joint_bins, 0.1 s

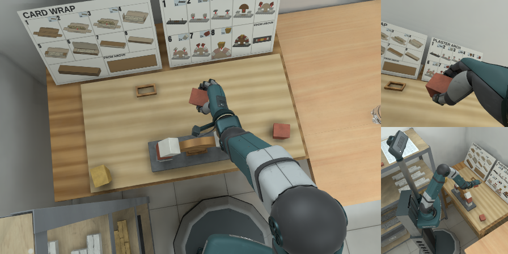R joints -36 33 124 -33 32, 505 361 205, 12 48 -87, 96 18 23, 45, tips 15 15 124, 21 75 125, 4 74 125. Torso joints 738. Base. Camera 216 297 1087, 21 7 -98, 35 -94 1

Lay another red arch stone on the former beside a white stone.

123 113 134 147 118 80 128 128 128 128 128 128 128 128 128 128 128 128 128
